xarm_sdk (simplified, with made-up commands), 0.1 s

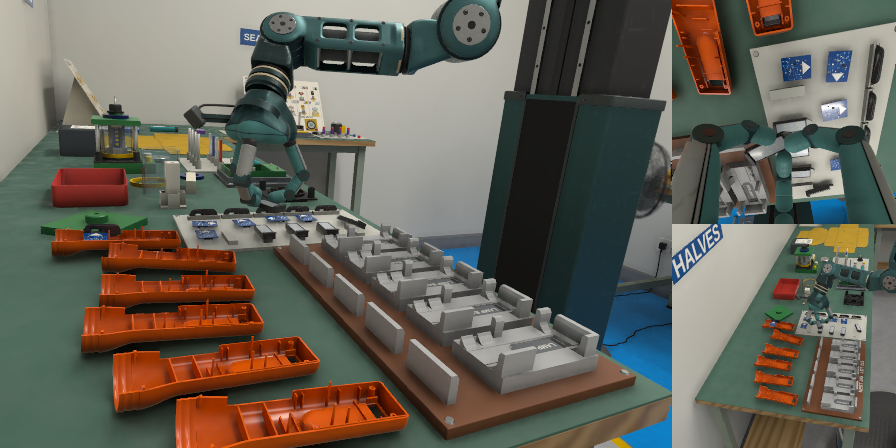R 398 -38 56, 0 0 -100, -56 -83 0, 16, tips 0 -19 137, 8 5 131, -17 10 136. Base. Camera 537 634 225, -35 -90 -27, -94 34 8
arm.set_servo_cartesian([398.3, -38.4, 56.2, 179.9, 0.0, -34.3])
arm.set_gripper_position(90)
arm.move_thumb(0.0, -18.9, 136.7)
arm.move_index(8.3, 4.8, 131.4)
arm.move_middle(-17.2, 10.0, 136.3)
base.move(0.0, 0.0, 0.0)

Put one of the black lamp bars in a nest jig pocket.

arm.set_servo_cartesian([360.3, -15.0, 56.1, 179.9, 0.5, -14.8])
arm.set_gripper_position(6)
arm.move_thumb(0.0, -12.2, 132.1)
arm.move_index(9.3, 5.8, 132.4)
arm.move_middle(-10.2, 6.0, 132.3)
